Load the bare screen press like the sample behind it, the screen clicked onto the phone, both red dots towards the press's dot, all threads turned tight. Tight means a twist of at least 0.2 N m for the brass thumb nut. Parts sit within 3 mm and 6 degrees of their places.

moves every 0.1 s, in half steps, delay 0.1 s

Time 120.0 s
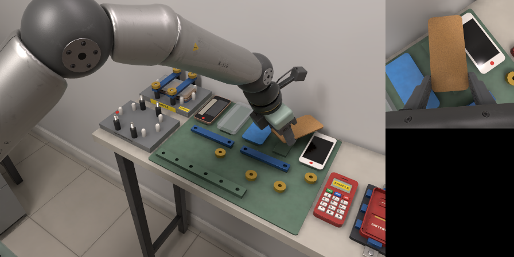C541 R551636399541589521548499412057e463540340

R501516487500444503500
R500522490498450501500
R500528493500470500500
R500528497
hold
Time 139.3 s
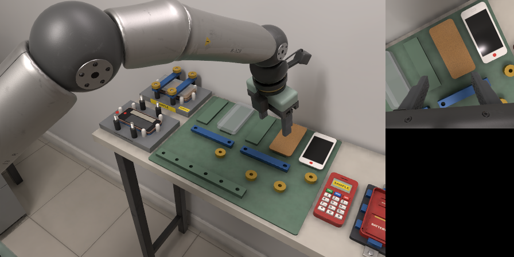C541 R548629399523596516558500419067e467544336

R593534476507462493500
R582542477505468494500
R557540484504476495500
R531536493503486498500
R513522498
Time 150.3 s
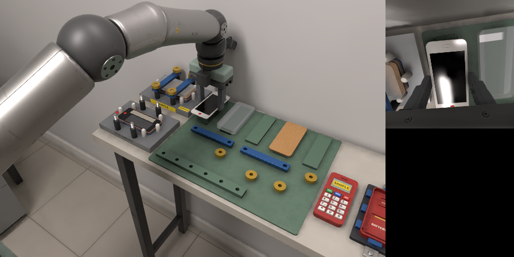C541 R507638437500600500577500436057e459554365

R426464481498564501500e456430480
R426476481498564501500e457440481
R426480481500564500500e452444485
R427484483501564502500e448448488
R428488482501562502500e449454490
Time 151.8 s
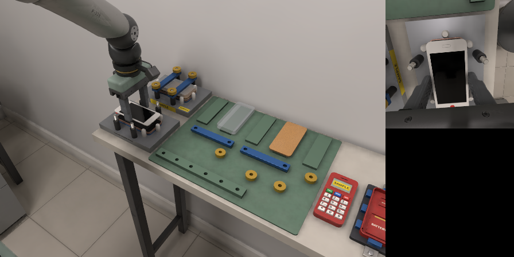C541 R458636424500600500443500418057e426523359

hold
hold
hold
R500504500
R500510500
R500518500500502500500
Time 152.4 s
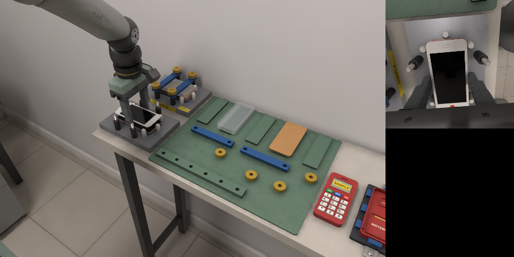C541 R458637425500600500443500418057e427523360

R500524500
R500518500
hold
hold
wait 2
R500502500500500500510
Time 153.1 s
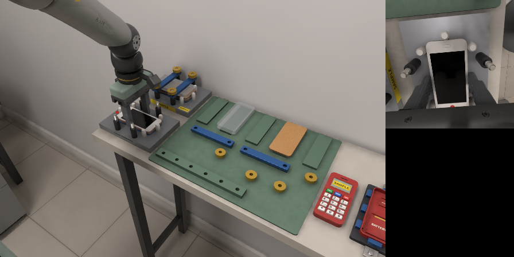C541 R458640425500600500443500418057e428525361

hold
hold
hold
R500494500
R500488500
R500486500
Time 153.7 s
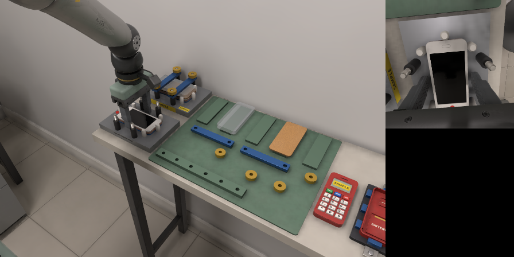C541 R458640425500600500443500418067e428525361

R498490501
hold
hold
R500500500500500500463
hold
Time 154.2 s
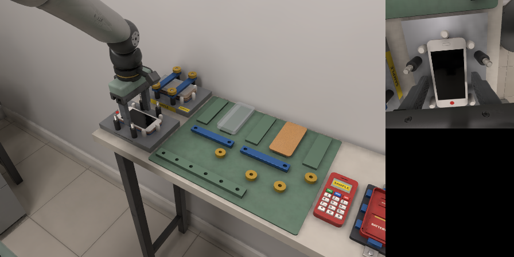C541 R458638425500600500443500418067e427524360

hold
hold
hold
R502506499
R502512499
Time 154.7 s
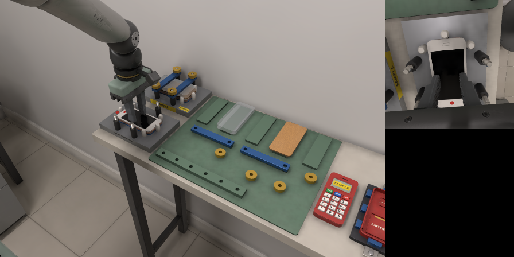C541 R458638425500600500443500418030e427524360

R500514500
R498514501
R498518501
R500522500
R500522500
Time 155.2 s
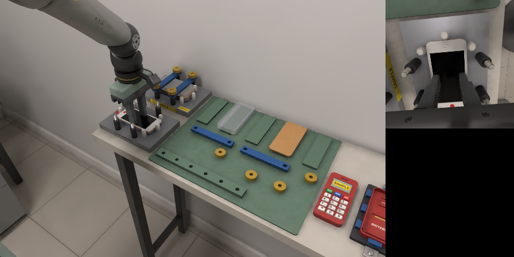C541 R458640425501600500443500418030e427525361

hold
hold
R498510501
R500498500
R502482499500498500500
R510466498500494500500
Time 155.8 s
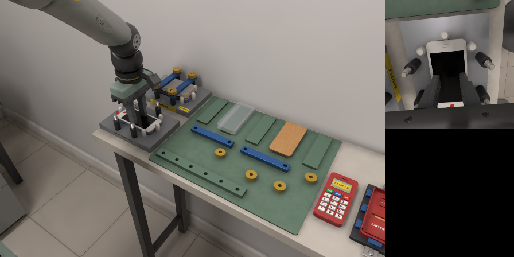C541 R458640425500600499443500418030e427525361

R539454492500482500500e516488474
R570454485500468500500e532494470
R591462477499460498500e539502472
R596474476499456498537
R600482476499454498500
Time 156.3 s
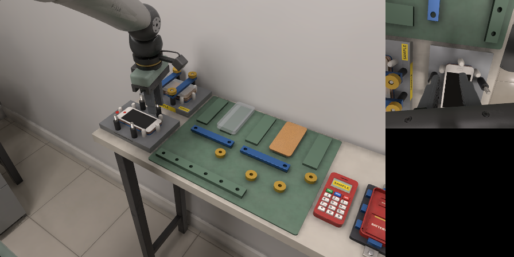C541 R474629421501600499466500406030e433523355

R604488473500452497500
R603494476500452497500
R603498476499452498500
R603500476500452497500
R601502477500452497500
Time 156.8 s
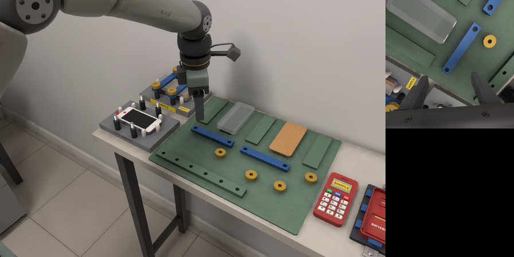C541 R502626414503600500511500401067e447530351

R603506476500452497500
R603510479500452497500
R603512476500454497500e560562485
R601516477500454497500
R600522476500454497500
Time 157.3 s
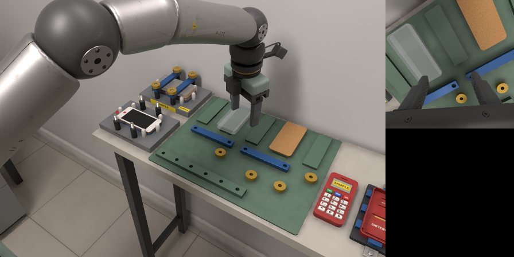C541 R531628408504600502553500415067e463544347

R595528479503454498500
R588536482503458498500
R574540484500466497500
R546536492500478497500
R522528497502490499500
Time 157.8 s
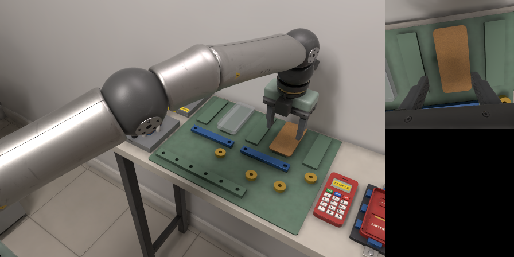C541 R554637403504600505581500441067e476570349

R508514497
hold
R500498500499500498500
hold
hold
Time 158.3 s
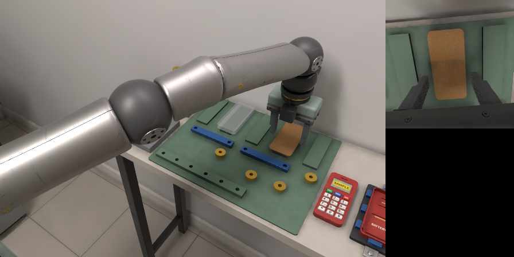C541 R555640402504600506582500443067e477576350

hold
R501512502
R501522502
R501524502
R501518502
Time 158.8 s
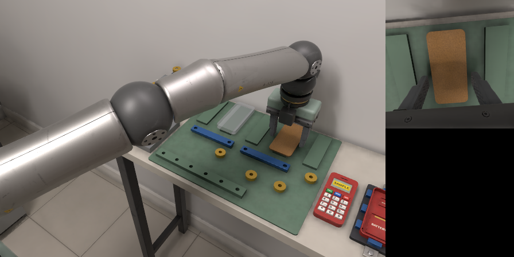C541 R556643403504600505582500443067e477577351

R501512502
hold
hold
R500500500500500500485
hold
hold
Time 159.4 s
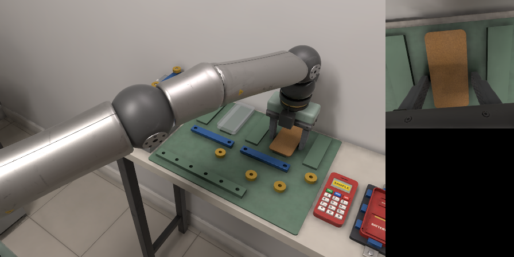C541 R556645403504600506582500443062e477579351

hold
hold
R500500500500500500492
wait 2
R498484501
R491468501500496500500
R464454508500482500500
R436450513500470500500
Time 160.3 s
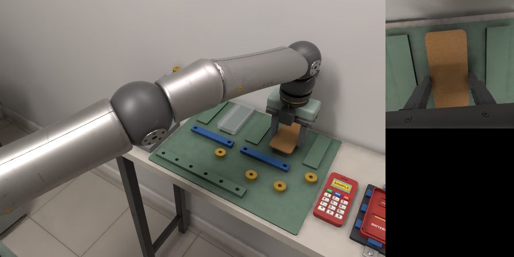C541 R555642403504600506583500444057e477576350

R415454518500462500500
R406466520501456502500
R402474520500454503500e469426470
R400478522498452501500e470438475
R400482522500452500500
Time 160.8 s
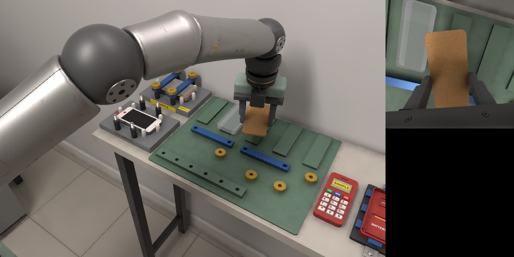C541 R533631408502600507597500478057e469549342

R400484522501454502500
R400486522500454503500
R399488523498452501500
R399490523500452500500
R400492522500452500500
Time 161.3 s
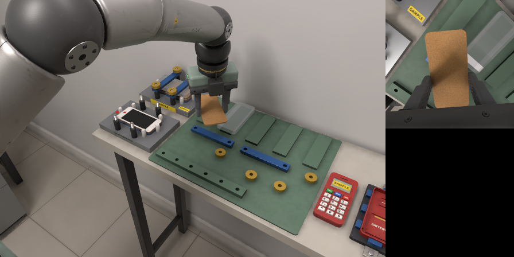C541 R505627414499600507597500523057e460536338

R400494522500452500500
R400494522500454500500
R400496522500454503500e484486502
R400500522500452503500e488492504
R409504520500456500500e487494509
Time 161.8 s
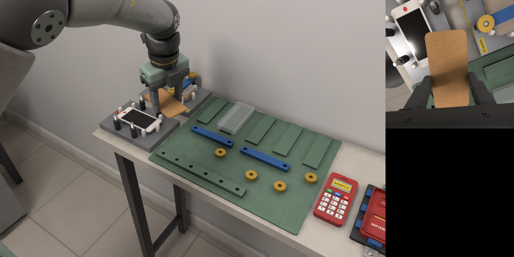C541 R477625419496600506577499564057e453529338

R419510518500462500500
R453534509500478500500
R483554504
R498550501
R500532500
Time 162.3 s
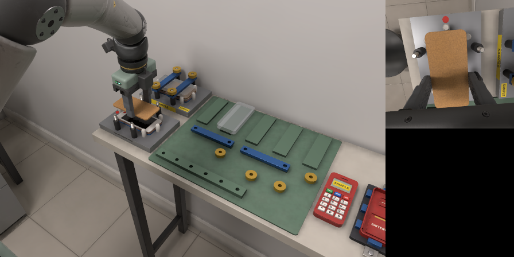C541 R460632423495600504557499582057e452530342

R502514499500500500500
hold
hold
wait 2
R500504500
R500508500
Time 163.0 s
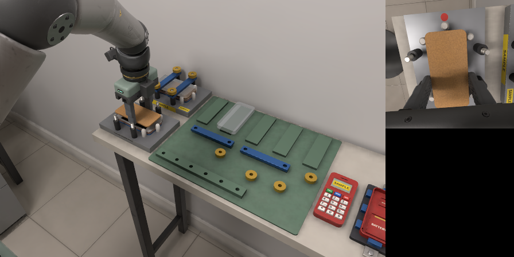C541 R460636423495600504557500582057e453531344

R500518500
R500522500
R498516501
hold
hold
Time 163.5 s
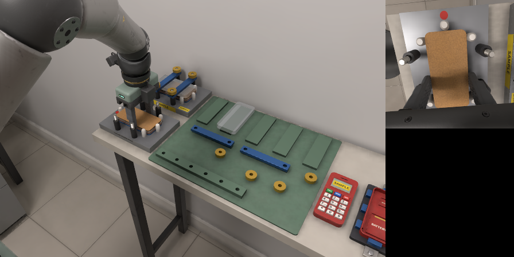C541 R460640423495600504557500582057e454533345

hold
hold
R500500500500500500500
hold
hold
hold
R500500500500500500510
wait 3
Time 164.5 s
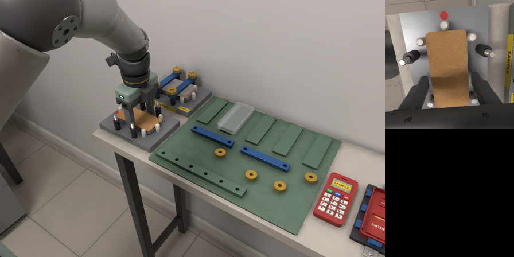C541 R460640423495600505557499582067e454533345

R500494500
R500482500
R500462500
R500436500
R510430500498506501500
R538456502498526501500
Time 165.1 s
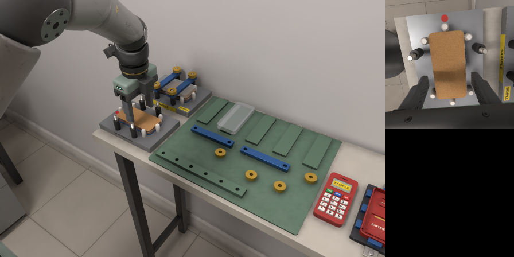C541 R460632423495600505557499582067e451529342

R565486505499544498500
R579502505499552498500
R582508506497558500500
R587512505497560500500
R588514507499558498500
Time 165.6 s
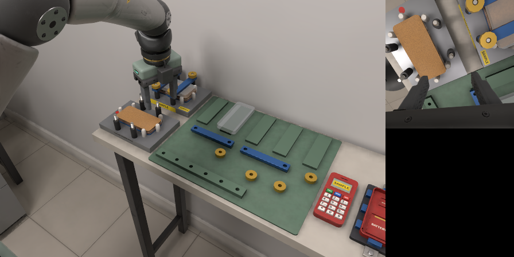C541 R477626424497600504585500553067e452531344

R587514505499558498500
R587516505497560500500
R587516505496560498500e527548528
R587518505497560500500
R585520506497558500500
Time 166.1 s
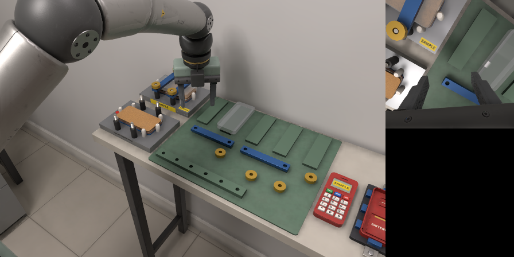C541 R501630426500600502600500499067e458541351

R582520506497556500500
R577520505499554498500
R566520503500546500500
R542518504500530500500
R524514503499516498500
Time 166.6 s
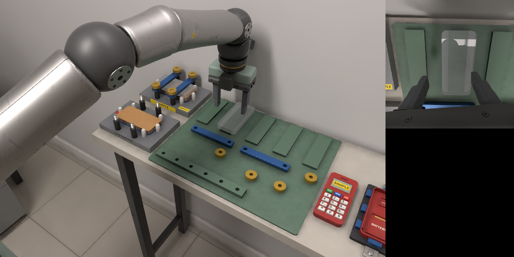C541 R523636427500600500586500449067e465559360

hold
hold
hold
R500500500
hold
